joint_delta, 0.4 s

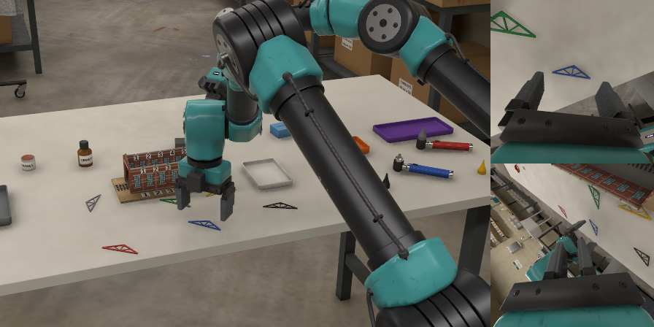R joints -7 59 51 30 76 1, 773 -70 176, -11 75 -65, -9 -66 -74, 20. L joints -20 55 93 -28 43 -25, 668 35 46, 1 0 -100, -93 -37 -1, 87. Camera -307 872 784, 64 -62 -45, -69 -72 1

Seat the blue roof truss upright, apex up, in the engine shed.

L512524502492479503500
